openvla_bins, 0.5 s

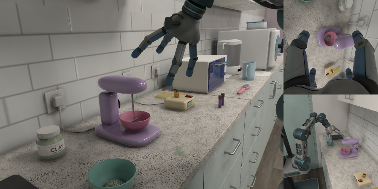R 69 -96 670, -39 74 55, -7 -62 78, 160, tips 0 -94 157, 94 0 157, 0 93 158, -93 0 158. Camera 366, -5 -96 -26

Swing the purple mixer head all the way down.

done
